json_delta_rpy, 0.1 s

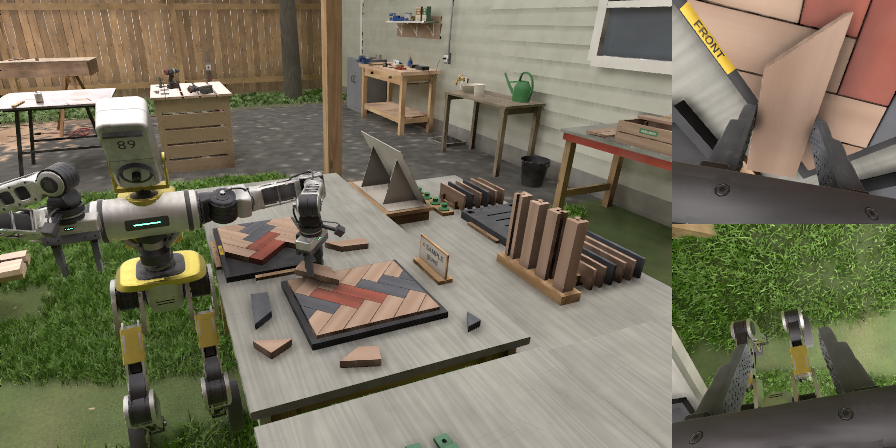R 381 -130 238, -1 0 -100, 0 -100 0, 59. L 279 446 71, -9 8 -99, 70 -71 -12, 48. Base. Camera 1431 103 749, -86 31 -41, 34 94 -1

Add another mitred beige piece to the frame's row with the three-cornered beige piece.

{"left": {"grip": 0.35}, "base": {"forward": -28.8, "left": 0.0, "turn_left": 0.0}}
